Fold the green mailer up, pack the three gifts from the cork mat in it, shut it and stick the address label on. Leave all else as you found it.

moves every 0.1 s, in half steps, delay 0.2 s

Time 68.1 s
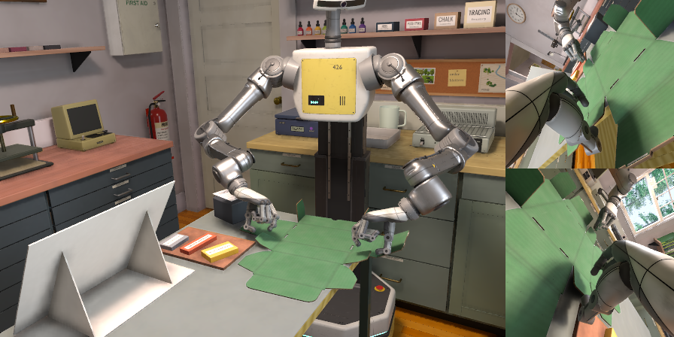C516 R498646569504590457587476458026t515522622i517581623m507547580r489544572e450594683 L574646532463590477587524457025t515477622i517419624m507453580r489457572e659594603

Lt500501500
R501502502 L497502503
R499520502 L493520504
R502538501 L488538507
R512532495 L480530511
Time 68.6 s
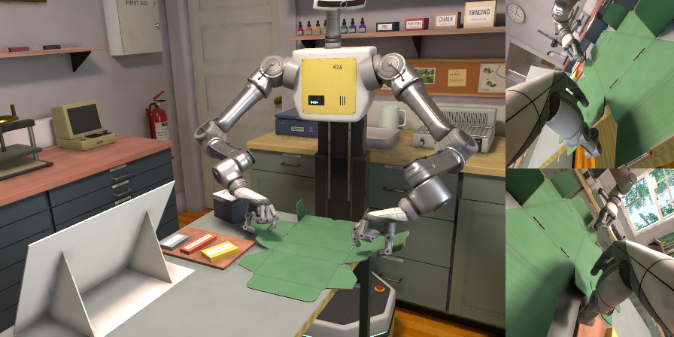C516 R498647569504590457588476458027t515521622i517581623m507547580r489544572e450594683 L573647532464590477587524457028t515480622i517419624m507453580r489457572e659594603

R522512489 L473512513
R524498488 L472498513
R522490487 L474490511
R515476490497500497500 L482476505501500502500
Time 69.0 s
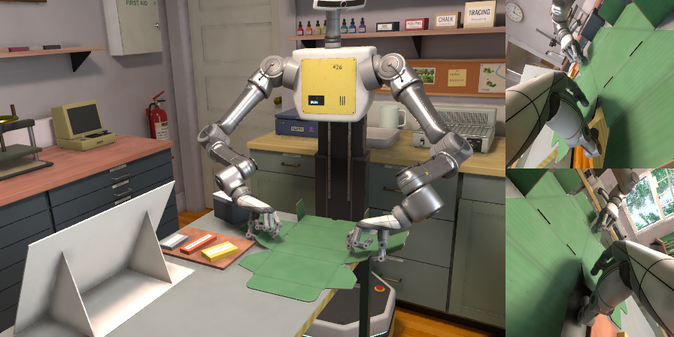C516 R501653567504590457588476458027t515521622i517581623m507547580r489544572e453597681 L569653534464590477587524457028t515480622i517419624m507453580r489457572e655597604

R507464490496500493500 L485464500502498507500
R511456489494502490500 L480456505503498511500
R526454489493502490500 L473454513503498513500
R535460487491502487500 L466460519504498514500
